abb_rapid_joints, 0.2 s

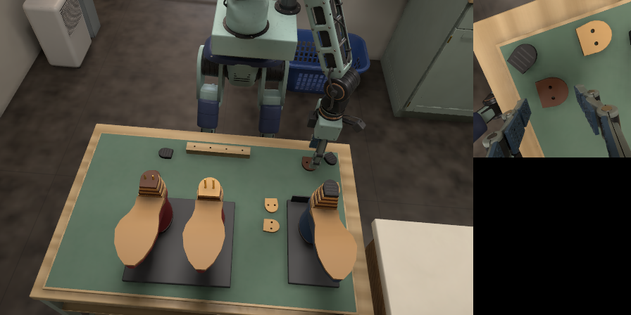R joints -15 41 22 115 -30 30 -29, 398 238 72, 0 -1 -100, 100 -5 0, 66. Torso joints 413. Base. Camera 1050 5 932, -58 0 -82, -7 100 5
MoveAbsJ [-14.7,40.8,22.1,114.6,-29.7,30.3,-29.1], vmax, fine, tool0;
g_MoveTo 66.1;
Set_torso [413.2];
Set_base [0.0,0.0,0.0];

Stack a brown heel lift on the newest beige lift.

MoveAbsJ [-14.7,41.1,21.9,114.6,-29.8,30.0,-29.0], vmax, fine, tool0;
Set_base [0.0,-0.1,0.0];
